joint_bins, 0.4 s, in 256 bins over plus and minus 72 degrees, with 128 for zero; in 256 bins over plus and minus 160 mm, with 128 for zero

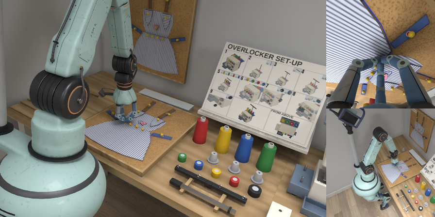R joints -6 20 136 -8 14 15, 313 29 22, 2 -2 -100, 100 -3 3, 0, tips 0 -6 144, 7 4 145, -7 4 144. Torso joints 262. Base. Camera -524 -574 668, 78 40 -49, 50 -86 9

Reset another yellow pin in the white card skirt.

128 125 128 129 130 127 0 128 128 128 131 129 130 126 129 129 128 128 128 128
